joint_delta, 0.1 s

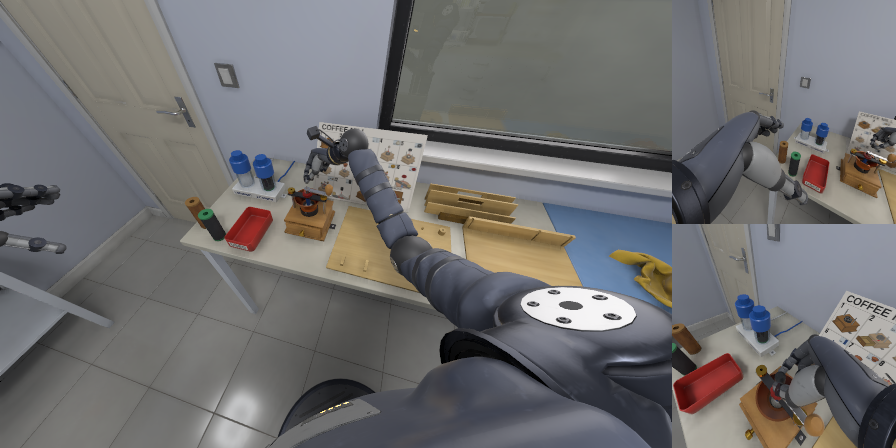R joints 43 14 -7 77 34 -74 27, 707 -187 222, 8 53 -84, 99 -17 -1, 4, tips 15 33 124, 16 59 125, 7 45 63, -10 43 56, -22 42 51. L joints 20 55 9 115 79 -62 39, 542 297 401, 28 -70 -65, -95 -12 -28, 96, tips 15 12 123, 21 -106 124, 4 -106 125, -13 -107 122, -28 -104 102. Torso joints 785. Base. Head -24 49. Camera 122 -31 674, 60 -27 -75, -41 -91 0

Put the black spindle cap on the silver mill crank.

R493495501487500520493496t501512496i502488496m500500500r500500500l500500500 L500500500501500500500500 B500500500
